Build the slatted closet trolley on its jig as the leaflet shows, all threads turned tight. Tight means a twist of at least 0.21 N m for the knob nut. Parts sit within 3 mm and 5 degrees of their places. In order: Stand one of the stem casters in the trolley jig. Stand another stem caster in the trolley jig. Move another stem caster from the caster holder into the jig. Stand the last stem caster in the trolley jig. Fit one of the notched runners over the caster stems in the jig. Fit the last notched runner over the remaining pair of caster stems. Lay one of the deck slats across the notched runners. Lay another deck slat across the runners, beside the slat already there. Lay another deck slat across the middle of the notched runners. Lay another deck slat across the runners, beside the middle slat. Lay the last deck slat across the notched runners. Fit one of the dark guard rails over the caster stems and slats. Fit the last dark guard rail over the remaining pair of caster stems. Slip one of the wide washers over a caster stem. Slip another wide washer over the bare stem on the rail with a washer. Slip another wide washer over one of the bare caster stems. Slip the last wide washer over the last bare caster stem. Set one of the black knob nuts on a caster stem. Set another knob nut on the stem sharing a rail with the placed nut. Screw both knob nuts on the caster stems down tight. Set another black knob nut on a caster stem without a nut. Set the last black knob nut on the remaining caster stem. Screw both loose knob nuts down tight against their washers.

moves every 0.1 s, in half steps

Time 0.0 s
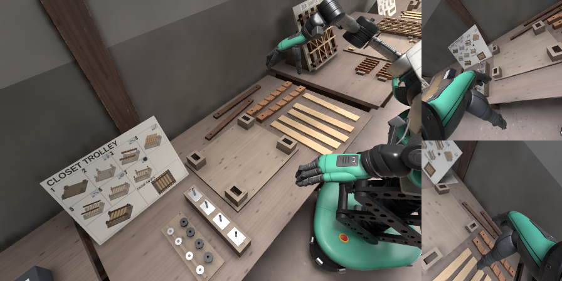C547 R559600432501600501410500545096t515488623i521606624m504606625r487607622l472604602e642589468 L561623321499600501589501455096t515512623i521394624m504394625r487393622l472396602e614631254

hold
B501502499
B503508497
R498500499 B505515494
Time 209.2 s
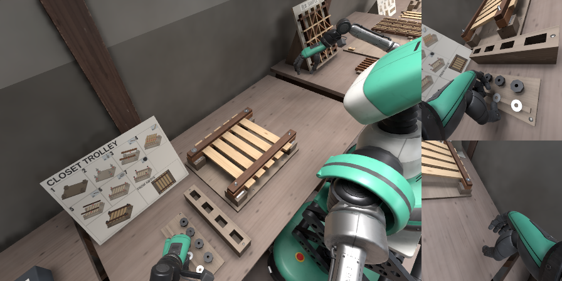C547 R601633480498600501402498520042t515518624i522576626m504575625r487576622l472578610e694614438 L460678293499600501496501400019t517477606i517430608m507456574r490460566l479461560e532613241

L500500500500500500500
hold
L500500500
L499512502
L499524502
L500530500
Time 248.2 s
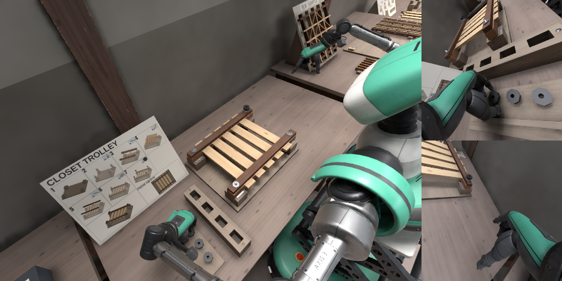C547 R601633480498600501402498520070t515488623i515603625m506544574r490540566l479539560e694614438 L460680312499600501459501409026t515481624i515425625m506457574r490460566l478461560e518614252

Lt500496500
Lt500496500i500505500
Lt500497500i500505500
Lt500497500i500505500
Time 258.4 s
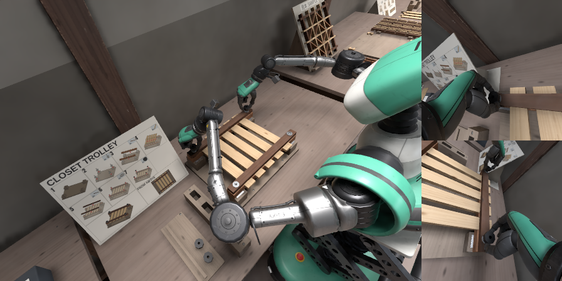C547 R526653446499600501403499476014t513525624i515566625m507543571r490541563l479539557e632613451 L463653388500600500592500461013t516474624i515435625m507457572r490460563l479461557e497627296

R501498498501596503500m500500497l500500498e521456501 L501498498501596498500m500500497r500500497
R501500498501598503500m500500497r500500497l500500498e499472497 L501498498501598498500m500500497l500500498
R499500497501602503500m500500497l500500498 L501498498501602498500m500500497r500500497l500500498
R499498497501608503500 L498498499501606498500
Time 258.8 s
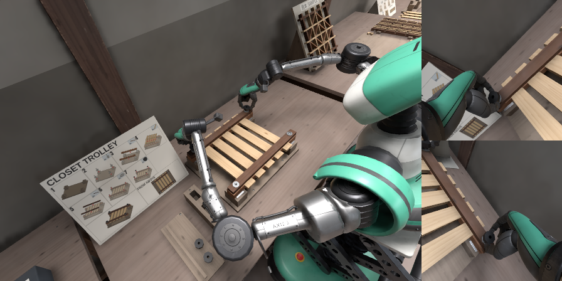C547 R526653447498600500407498537014t514525624i516565625m507544568r490540560l479539555e633607451 L464653388500600499552499415013t516473624i515435625m507456568r490460561l479461555e498627289

R499498497501610503500m500500497r500501497l500501498 L498500499501610498500m500500497r500499497l500499498
R498498496502612501500 L498498499504614498500
R498498496500612500500e407480456 L498498499502614497500m500500497r500499498l500499498
R498498496502594501500t503510498i501490498r500500499 L500498500501594498500t500489497i502511497m500500499r500500499l500500499
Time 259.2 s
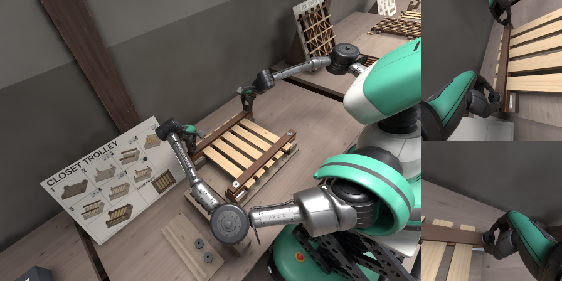C547 R526653446498600500472500596014t514525624i516565625m507544564r490541557l478540552e617603444 L463653388500600500466500406013t516473624i515435625m507456565r490459557l479460552e497628301

R499498497503556499500t500501500i500499500m500500501r500499501l500499501 L502498501503556499500t500499500i500501500m500500501r500501501l500501501
R499498497501502498500t500499500i500501500 L500498500500502500500t500501500i500499500
R500500500501442498500t500499500i500501500e545494523 L498498499499442502500t499502500i500499500m500500502e499502441
R500500500500404500500t501498500i501501500 L501500498499404502500t499502500i500499500
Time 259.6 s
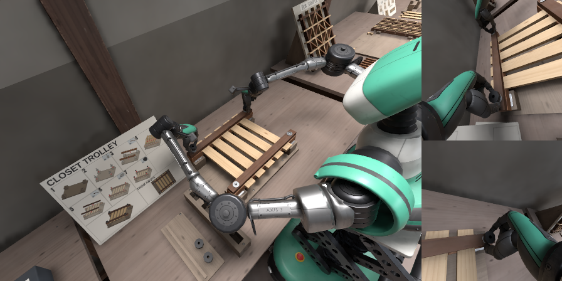C547 R526653446498600501476499597017t514524624i515568625m507544565r490540558l478539553e616603443 L463653388499600500461499408016t516475624i515432626m507456566r490460558l478461553e497628302

R501498498500390500500t500498500i500501500e589508539 L504498498502390501500t500503500i500498500
R501496498500390500500 L503498499502390501500t500503500i500497500
R500498500500390500500t500499500i500501499 L501498498502392501500t500503500i500498499
R500500500500394500500e551530517 L500502500502394501500m500500501r500500501l500500501
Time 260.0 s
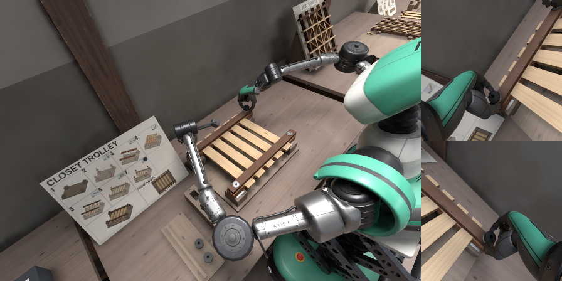C547 R526653446499600501414499551020t514522624i515570625m507544565r490540558l478539553e631606450 L463653388500600499539499408021t516478624i515429625m507456566r490460558l478461553e498627289

R499498502499400502500 L499500502502400501500i500499500m500500504r500500503l501500502
R499498502499404502500m500500501r500500501 L502498501502404501500m499500506r500500504l501501503
R499498502499404502500i500501500m500500505r500500502l501500502 L502498501501404503500m499500506r500501503l501500504
R500498500499404502500t501500501i499502501m499500509r500500506l501500505 L502498501499404502500t499499500m499500504r500500505e493500569
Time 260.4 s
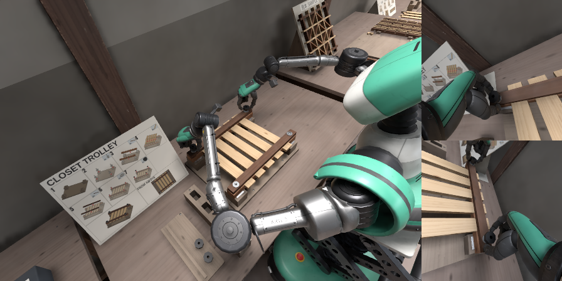C547 R526653446499600501402499482019t514522624i516570625m507543567r490540559l478539554e633613451 L463653388500600501590501456022t516479624i515427625m506457572r490460562l479461556e497627294

R500498500500398500500t501504501i499498501r500500507l501500506 L500500500498400499500t499495500i500505500l500500503
R500500500500392500500t501505500e416514472 L500498500497394501500l500500502
R499500497500414500500t501506500i500495500l500500502 L502500501497416501500t500495500i500506500
R499498497500454500500t500506500i500494500 L502500501497454501500t501500500i500506500
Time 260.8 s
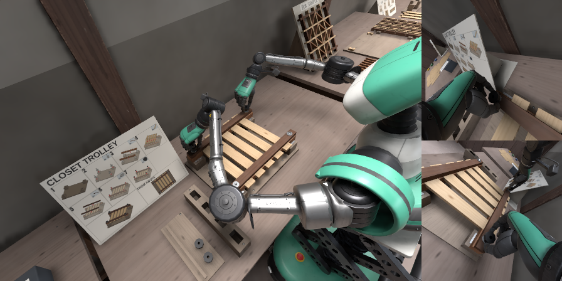C547 R525653446497600501437499422016t516525625i515569626m506543574r490540566l479539559e619617447 L463653388500600501597500524016t515475625i515432626m506457574r490460566l479461559e497628311

R501500498500512500500t499501500i500496500 L501498498497512501500i500506500
R500500500500570500500t499509498i501491498m500500499r500500499l500500499 L501498498498568499500t501496499i501504499
R502500501500598500500t501517495i502485496m500500497r500500497l500500497e584482531 L503500499500598500500t501487497i502511496m500500498r500499498l500500498e495494412
R501498498499602502500t503522493i503481493l501500497 L503498499500602500500t501479495i503517494m500500497r500500497
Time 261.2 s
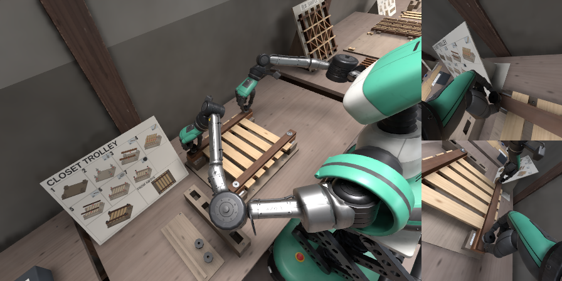C547 R525653446498600501419499442014t514526625i515567626m506543574r490540565l479539559e628616450 L463653388500600500600500498016t516476625i515434626m506457574r490460566l479461559e497627303

R501498498499600502500m500500497r500500497 L503498499501598498500t501479494i503520493l501500497
R501498498499596502500t504522493i503479493m500500497r500500497l501501497 L501498498501596498500t500481494m500500497r500500497l501499497
R501498498501596503500m500500497 L501498498501596498500t500481494m500500497r500500497
R501498498501600503500m500500497r500500497e487478494 L501498498501600498500m500500497l500500498
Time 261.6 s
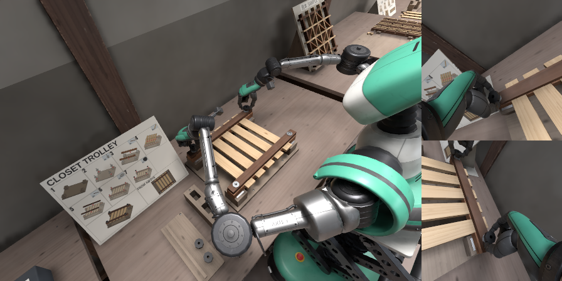C547 R526653446498600500402498518012t514528624i515566625m506544569r490540561l479540555e635608451 L463653388500600499568500427013t516473624i516434625m506457569r491460562l479460555e498627290

R498498499501604503500t505521494m500500497r500500497l500500498 L500498500501604498500m500500497r500500497l500500498
R498498499502608501500 L500498500501608498500
R500498500502612501500m500500497r500501498l500500498 L500498500502612497500m500500497r499500497l500499498
R498498499500614500500e410482463 L500498500502614497500
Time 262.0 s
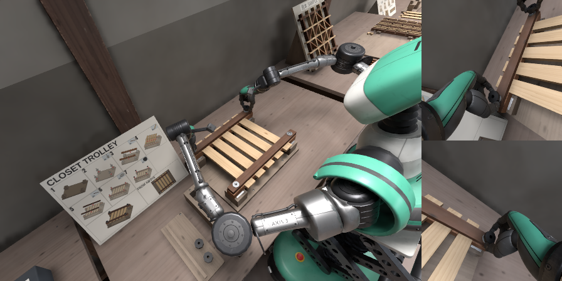C547 R526654446497600500442499582012t514528624i515566625m506544566r490540558l479540553e625606448 L463653388499600499498499400013t515473624i516434625m506457566r490460559l479460553e498628294

R498498499500610500500t504519495i503482495m500500498e405476453 L500498500501610498500t501484496i502517495r500499498
R498496499503578499500t501508498i501493498m500500501 L500498500501578498500t501493498i501507498m500500501r500499500
R498496499503540499500t500499500i500501500r500499501l500500501 L500496500501540498500t500501500i500499500r501500501l500501501
Ri500501500
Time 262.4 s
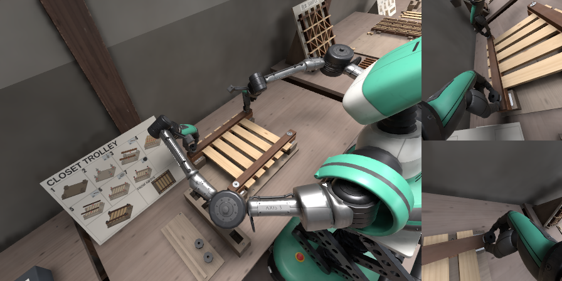C547 R526654446497600500493500600013t514527624i515567625m506543565r491541558l479540552e611603441 L463653388500600501446500416014t517473624i515433625m506457565r490459558l479460552e497627308

Rt501498500i500501500 Lt499502500i500499500
Rt501498500i500502500 Lt499502500i500499500
Rt501495500i500504500m500500501 L501500498t499503500i500497500
Ri500504500m500501503r500500503l501499502
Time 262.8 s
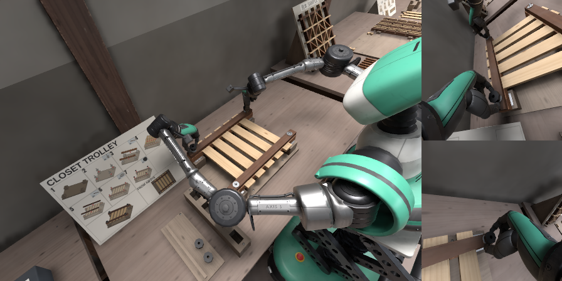C547 R525653446498600501496499600018t514524625i515570626m506544566r491540559l479540553e611603441 L463653388500600501443500418018t516476624i515430626m506457566r491460559l478461553e497627308

Ri500502500m500500506r500500504l501498503
R503500499500498500500t500499500m500500506r500499503l500499505 L502500501500498500500t500501500m500500504r499500503l501500502
R502500501500464500500m500500505r500500502l500500503 L500500500500464500500m500500506r499500504e499500460
R502500501501420498500r500500502l500501503 L500498500499420502500m500500506r499501503l500499504
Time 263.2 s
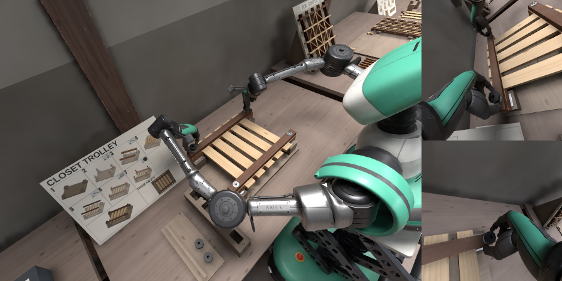C547 R525654446498600500486499599022t515521625i515573626m506543572r491539562l479538557e613603442 L463653388500600500452500412021t515478624i515428626m506457569r490460561l479461555e497627305

R503498499501396498500m500500502e583504540 L502496497499394502500m500500502r500500502l500500503
R503498499500388500500r500500502 L504498498502388501500m500500502r500500502l500500503
R502498501500388500500l500500501e576518529 L502500501503390502500m500500502r500500502
R500500500500390500500r499501501 L501498503503392502500r500500502
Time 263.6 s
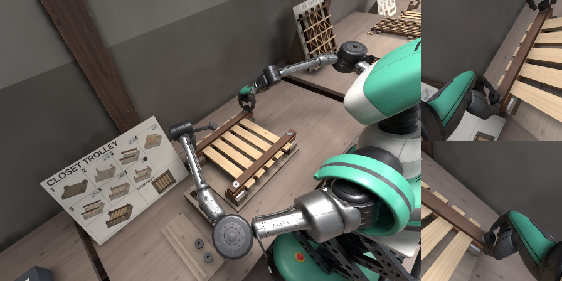C547 R526653446499600501420499561022t515521625i515573626m506543574r491539565l479539559e630605450 L463653388500600499528500404021t515478624i515428626m506457573r490460564l479460558e498627289

R500498500499396502500r499501501 L502498501502398501500r500500502l500500501
R500498500499402502500 L502498501502402501500
R499498502499404502500r500500501 L502498501500404500500e493498542
R499498502500404500500 L500498500500404500500
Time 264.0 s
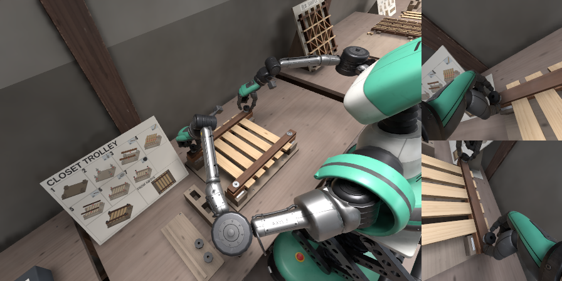C547 R526653446499600501400499492022t515521625i515573626m506543574r490540566l479539560e634612451 L464653388500600501585500447021t515478624i515428626m506457574r490460566l478460559e498626292

R499498502500402500500t500504500i500496500 L500500500499402502500t500498500i500503500
R500500500500396500500t500506500i500494500e430522480 L500500500497396501500t500495500i500505500
R500500500497398501500i500494500 L502498501497398501500i500505500
R499498497499430502500t500505500i500494500 L502500501497430501500t500501500i500505500
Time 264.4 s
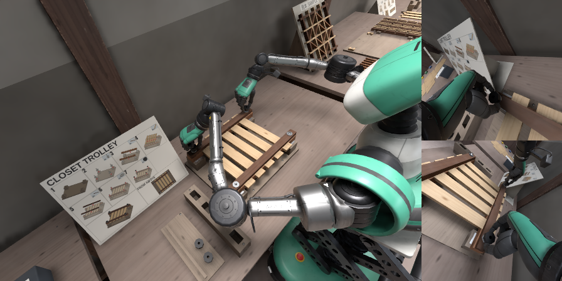C547 R526653446498600501425500434016t515525625i515569626m506543574r490540566l479539560e621617447 L463653388500600501600500509018t515476624i516431626m506457574r490460566l478460559e497627309

R499500497500474500500t500499500i500493500 L501500498497476501500i500506500
R501498498501536498500t500502499i500498499 L501498498498536499500t500496499i500505499e495492466
R501500498501584498500t500510498i501491498m500500499r500500499l500500499e575488530 L501498498498584499500t501487497i501511496m500500498r500499498l500500498
R503500499499602502500t501519495i502486495m500500497r500500497l500500497 L503498499498602499500t501479495i502517494m500500497r500500497
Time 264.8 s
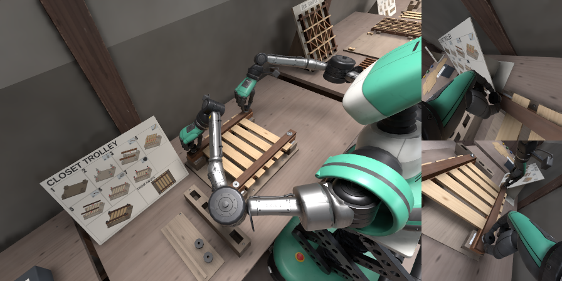C547 R525653446499600501420500440015t514524624i515565626m506543574r490540566l479539559e625616449 L463653388500600500600500500015t516476624i515434625m506457574r490460565l478460559e497626305

R503498499499602502500t503523493i503480493l501500497 L503498499500602500500t501479495i503518494m500500497l501500497
R503500499499598502500t504522494m500500497r500500497e547460508 L501498498501598498500i503519494m500500497r500500497
R501498498501596503500i504479493m500500497r500500497l501501497 L501498498501596498500m500500497r500500497l501499498
R501498498501596503500m500500497e504470498 L501498498501596498500m500500497l501499498
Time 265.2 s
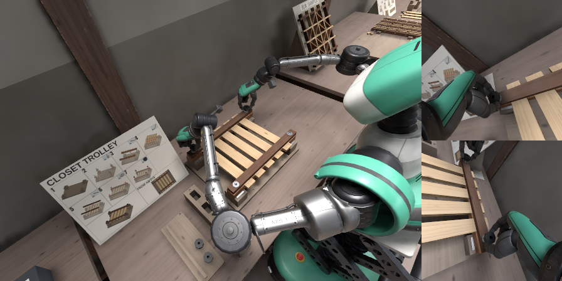C547 R526653446499600501400499507013t513527624i515565625m507544570r490540562l479539556e635609451 L463653388500600499576500434013t516474624i515434625m506457570r490460562l479460556e498626291

R501500498501602503500m500500497r500500497e480486495 L501498498501602498500t500482495m500500497r500500497l500500498
R500500500499608502500m500500497r500501497l500500498 L500498500501606498500m500500497l500500498
R498500499499612502500 L498498499501610498500
R499500497502612501500t506521494m500500497r500501497l500500498 L498498499502612497500m500500497r500499498l500499498
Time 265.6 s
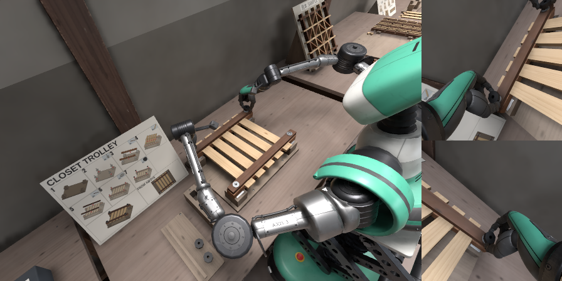C547 R526653446498600499433499574012t513527624i517565626m507544567r490540559l479540553e627606449 L463653388499600499510499400013t516473624i515434625m506457566r490460559l479460553e498627291

R499498497502612501500e410476459 L498498499502614497500
R499498497502600501500t504514497i501486496 L500498500501602498500t499488497i502513496l500500499
R499498497503564499500t500503499i500497499m500500501r500500501l500500501 L502498501501564498500t500497499i501503499m500500501r500501501l500501501
R498498499501514498500t499500500i500501500m500500502e481494488 L500498500501514498500t500501500i500499500m500500502
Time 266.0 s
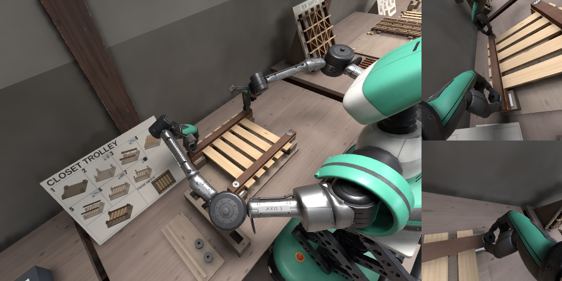C547 R526653446497600501493499600013t514526624i516566626m507544565r490541557l479540552e612603441 L463653388500600500446500416014t516474624i515433625m506457564r491460558l478459552e497627307

R500500500501454498500t499499500i500501500 L501498498500454500500t500502500i500499500e500500451
R502500501501410498500t500498500i501501500 L501498498499410502500t500502500i500499500
R503498499500392500500t500498500i501502500 L501498498502392501500t500503500i500498500
R501498498500388500500t500495500i500505500m500500502r500500502l500500502e585516534 L503500499502388501500t500504500i500497500
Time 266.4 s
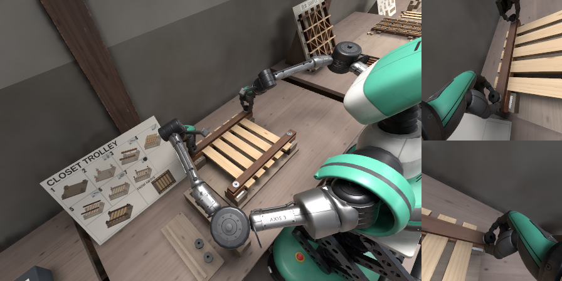C547 R526653446498600500444499583017t513524624i517569626m507544567r490541558l478540553e624604447 L463653388499600500496500400018t516476624i515430625m506457566r491460559l478460553e498627294

R501500498500390500500t501496500m500500505r500498503 L503500499502390501500
R500498500500394500500t502498500i499503500m500500506r500499506 L502498501502394501500
R499498502499398502500i499500500l500500502 L500498500502400501500t499500500m500500504r500500502l500500502
R501498503499404502500i499499499m500500503 L499498502502404501500t499500500m500500506l501502503e494496529
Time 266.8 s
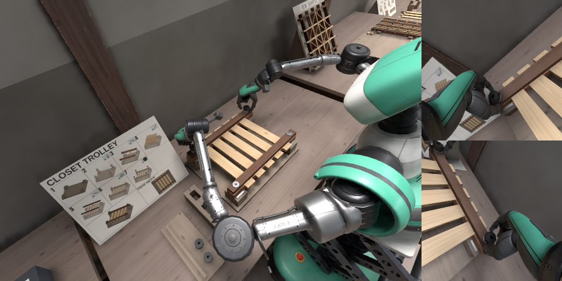C547 R526653446499600501402499519022t515521624i516573626m507544572r490539564l478540555e634609451 L463653388500600500567500426022t516479624i515428625m506457567r491460559l478460554e498626289

R499498502499404502500l500500502 L502500501500404500500m500500506r499499505l501502503
R499498502500404500500r500501502l500500502 L500500500499404502500m500500502l501501503
R500500500500400500500t500505500i499496500l501499503e445526487 L500500500499400502500t499495500i500505500m500500503r500499505l500499504
R500500500500394500500 L500500500497394501500t500495500r500500503l500499503
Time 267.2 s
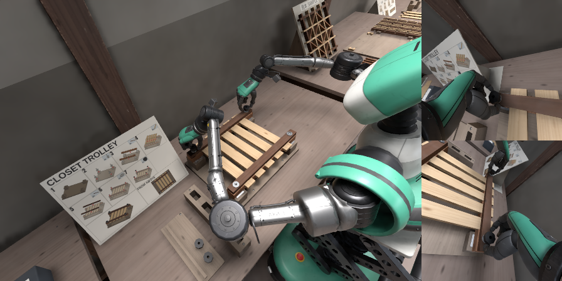C547 R526653446498600501413499451021t515522624i515572625m507543574r490540566l478540558e628616450 L463653388500600502599501487021t515478624i515428625m506457572r490460564l479462558e497626301

R499500497499408502500t500505500i500496500 L502500501497408501500i500505500e505498588
R499500497499446502500t500500499i500495500 L502500501497446501500t500501500i500506500
R501500498500500500500t500499500i500495500 L501498498498500499500t500498499i500503499
R501498498501558498500 L501498498498558499500t501490498i501510498m500499498r500500498l500500498
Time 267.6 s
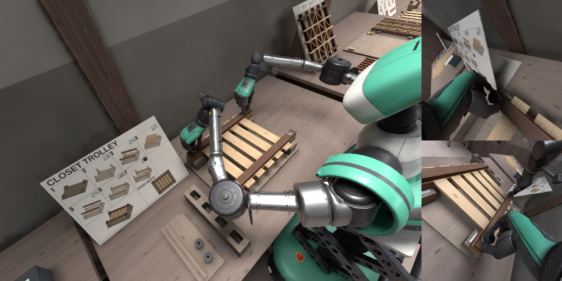C547 R525653446497600500438498422016t515523624i515566625m507543574r490541566l479539559e619617446 L463654388500600501597500525016t515476624i515433626m506457574r490460566l479461560e497626311

R503498499501594498500t501507499i501496499r500500499e583482530 L503498499498594499500t502482496i503516495m500500497r500500497
R503498499500602500500t501516496i502489496m500500497r500500497l500500498 L504498498500602500500t501479495i503519494m500500497l501500497
R502500501499600502500t502523494i503481494 L503498499501600498500i503520493m500500497r500500497l501499497
R500498500499598502500t503520495i503481494m500500497r500500497l501500497 L501498498501596498500m500500497r500500497
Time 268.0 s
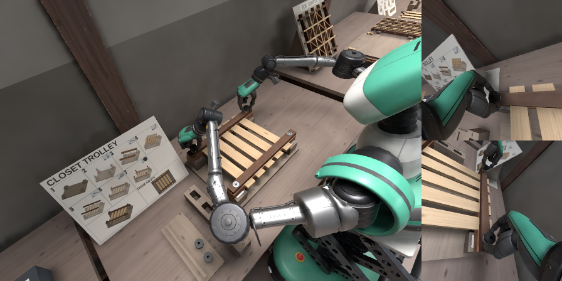C547 R526653446499600501402499480014t514526624i515566625m507544572r490540564l479539558e633613451 L463653388500600500591500458013t516474624i515434625m507457571r490460563l479461557e497626295

R501498498501596503500i503481494m500500497r500500497l501501497e517456499 L501498498501596498500m500500497l501500498e507492448
R501498498501600503500m500500497e493474496 L501500498501600498500m500500497r500500497l500500498
R501498498501606503500m500500497r499500497l500500498 L501498498501606498500
R500500500501610503500m500500497r499500497l500500498 L500498500501612498500t501480494m500500497r500499497l500500498
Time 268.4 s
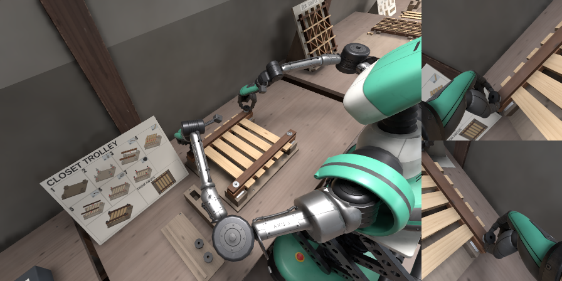C547 R526653446498600500414498550013t514526624i516566625m507544568r490540561l479540555e632607451 L464653388500600499540499408014t515474624i515434625m507456567r490460559l479460554e498625288

R500500500502612501500 L498500499501614498500
R500498500500614500500m500500497r500501497l500501498e412482464 L498500499501614498500m500500497r500499498l500499498
R498498499500612500500t503517495i502482494e406478454 L500498500501612498500t500483495i503518494
R499498497501582498500t501508498i500492498m500500499r500500499 L500498500502584497500t500492498i502508498m500499500l500499500
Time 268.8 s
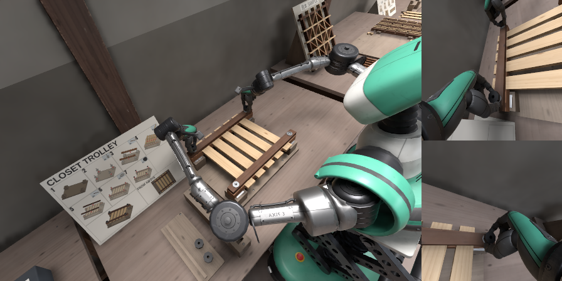C547 R526654446497600500478500597013t514526624i516566625m507544565r490541558l479541553e616603444 L463653388499600500460499408013t516474624i515434625m507456564r490459557l478459552e497627302

R499498497502540497500t500499500i500501500m500500502r500499501l500499501 L501498498501542498500t499500500i500499500m500500502r500500501l500501501
R501498498501482498500m500500502 L501498498500482500500t500501500l500501501
R503498499501428498500t501498500i501501500e561494531 L501498498500428500500t500502500i500499500
R503498499501398498500t501498500i501502500 L501498498500398500500t500502500i500499500
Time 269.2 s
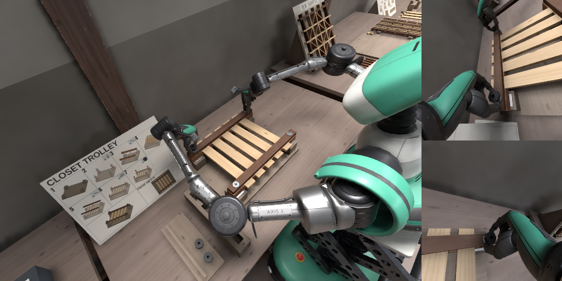C547 R525654446498600500480499598016t514525624i516568625m507544566r490540559l478540553e617603444 L463653388500600500458500409016t516475624i515432625m507456566r490459558l478460553e497627300

R503498499501390498500t500496500i500503500 L503498499502390501500t500504500i500497500e507490420
R500500500500388500500t500497500i500503500 L502498501502388501500
R500500500500390500500 L502500501502390501500
R500500500500396500500m500500503r500500502l501500502e541526514 L502500501502396501500i500499500m500500503r500500502l501501502
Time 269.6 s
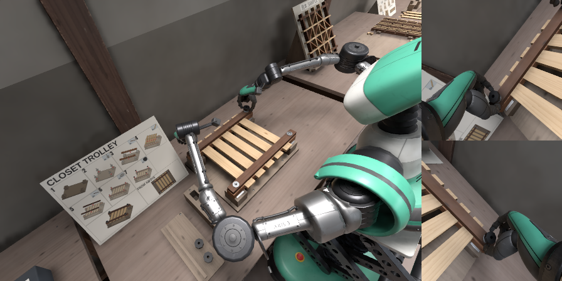C547 R526654446499600501411499546021t514521624i516572626m507544567r490540559l478540553e632607450 L463653388500600500545500410021t516478624i515429626m507456566r490459558l478460553e498625288

R499498502499402502500i499500500m500500505 L500500500502402501500m500500506r500501504l501502503
R499496502499404502500i499500500m500500506r500501504l500500502 L500498500499406502500t499500500m500500506l501500505
R500498500500404500500r500500504l500500502 L500500500499406502500m499500505l500500504e492498559
R500500500500402500500t501502500i500497500m499500503r500500505l500500504 L500498500499402502500t499498500i500503500m499500504r500500505l500499504
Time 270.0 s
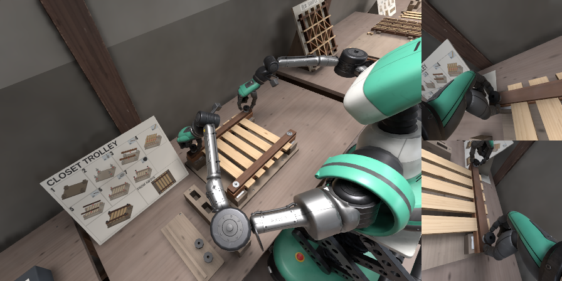C547 R526653446499600502403499477021t515521624i515572626m507543572r490540563l478539556e633613451 L464653388500600501592500460022t515479624i515428626m507457572r490460562l479461557e497625295

R500500500500396500500t501505500i500494500 L500500500499396502500t500495500i500506500
R500500500498394499500 L502500501497396501500t500495500
R498498499497426501500t500504500i500494500m500500501 L502500501497426501500t500495500i500506500
R499498497499464502500i500495499 L502500501497464501500t500497499i500504499e502494534
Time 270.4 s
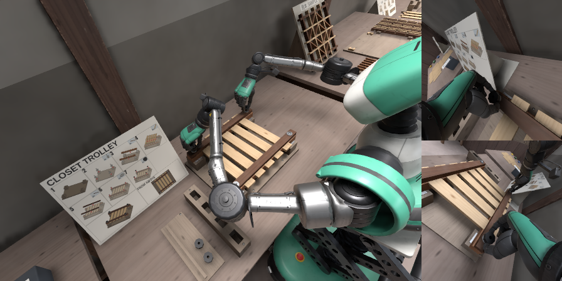C547 R525653446498600501436499423016t516524624i515568626m506543574r490540566l479539559e618618446 L463653388499600501597500523016t515476625i515432626m506457574r490460566l479461560e497626312

Rt500510498i501489497m500500498r500501498l500500499e490492496 L502498497t501491498i501511497m500500498r500499498l500500498
R501498498501498498500t501518495i502483494m500500497r500500497l501500497 L502498497498498499500t502483495i502517494m500500497r500500497
Rt502520494i503482494m500500497 Lt502480494i503519493l501500497
Rt502521494i503481494m500500497r500500497 Lt502479494i503519494m500500497r500500497l501499497
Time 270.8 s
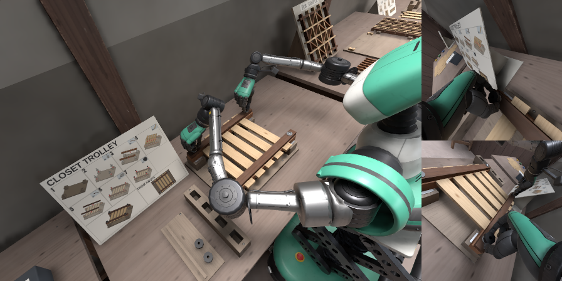C547 R525654446498600501443499418013t515525624i515565625m506543572r490540564l479539557e616617445 L463654388500600501595500531013t515474624i515435625m506457572r491460564l479461558e497625313

Rm500500497r500500497l500500498 Lm500500497r500500497
Rm500500497l500500498 Lm500500497l500500498
Rm500500497r500500497l500500498 L503496499t502481495m500500497r499500497l500500498
R501496498m500500497r500500497l500501498
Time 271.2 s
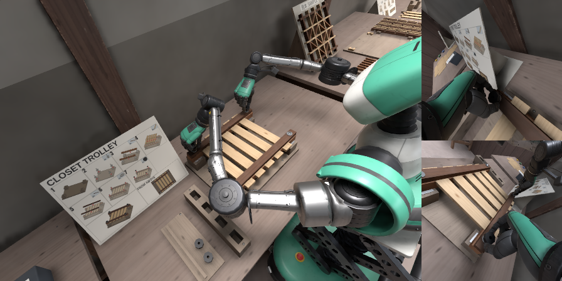C547 R525654446498600501443499418013t515526624i515565625m506543569r490540561l479540555e616617445 L463654388500600500595500531013t515474624i515435625m506457569r491460561l479460555e497625313

L501496498m500500497r500500497l500499498
Rm500500497r500501497l500501498
Lm500500497r500499498l500499498
hold
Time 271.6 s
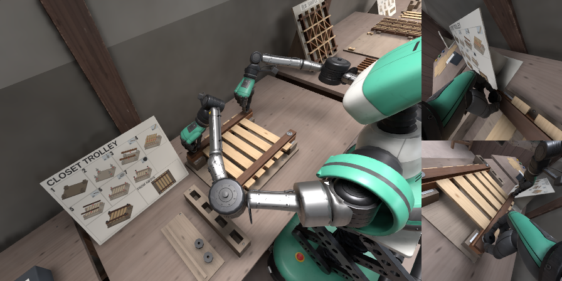C547 R525653446498600501443499418013t515526624i515565625m506544565r490541558l479541553e616617445 L463654388500600500595500531013t515474624i515435625m506457566r490460558l479459553e497625313

R501496498500520500500m500501498r499501499l500501499 L501496498500520500500
R501498498500564500500 L501496498500564500500t501481494m500499498r500499499l500499499
R503498499500596500500e586488532 L503496499500594500500
R504496498501602503500r500502499 L504496498501602498500
